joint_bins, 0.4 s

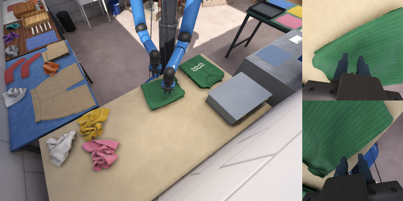R joints -37 7 86 0 -93 32, 400 23 908, 0 0 -100, 9 -100 0, 26. L joints -6 18 70 0 -89 11, 543 162 908, 0 0 -100, 9 -100 0, 24. Torso joints 844. Base. Camera 1145 269 1792, -48 -20 -85, -30 95 -6

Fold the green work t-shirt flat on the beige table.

126 135 99 128 150 130 54 128 136 94 128 153 127 53 128 128 128 128
